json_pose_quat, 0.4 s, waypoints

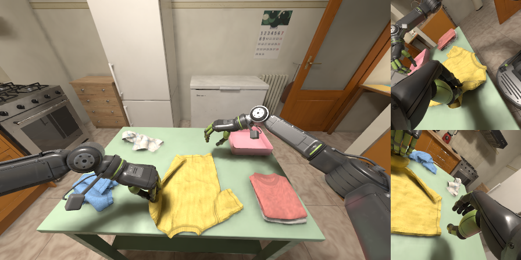R 569 -67 918, 8 33 -94, 18 92 34, 34, tips 15 22 124, 21 71 125, 4 71 125, -12 72 122, -28 74 109. L 326 150 886, 2 -11 -99, -9 99 -12, 0, tips 15 -37 123, 21 -49 125, 4 -45 124, -13 -47 122, -27 -49 110. Base. Camera 110 3 1312, 81 2 -58, 2 -100 0
{"right": {"position": [0.569, -0.067, 0.918], "rotation": [0.024, 0.096, 0.980, 0.173], "gripper": 0.034, "thumb": [0.015, 0.022, 0.124], "index": [0.021, 0.071, 0.125], "middle": [0.004, 0.071, 0.125], "ring": [-0.012, 0.072, 0.122], "little": [-0.028, 0.074, 0.109]}, "left": {"position": [0.326, 0.150, 0.886], "rotation": [0.005, -0.043, 0.997, -0.058], "gripper": 0.000, "thumb": [0.015, -0.037, 0.123], "index": [0.021, -0.049, 0.125], "middle": [0.004, -0.045, 0.124], "ring": [-0.013, -0.047, 0.122], "little": [-0.027, -0.049, 0.110]}, "base": [0.000, 0.000, 0.000]}

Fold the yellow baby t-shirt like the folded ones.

{"right": {"rotation": [0.024, 0.095, 0.980, 0.173], "index": [0.021, 0.072, 0.125], "middle": [0.004, 0.072, 0.125], "little": [-0.028, 0.074, 0.110]}, "left": {"position": [0.332, 0.108, 0.887], "rotation": [0.002, 0.013, 1.000, 0.016], "thumb": [0.020, -0.074, 0.102], "index": [0.018, -0.025, 0.113], "middle": [0.005, -0.035, 0.118], "little": [-0.027, -0.050, 0.110]}}
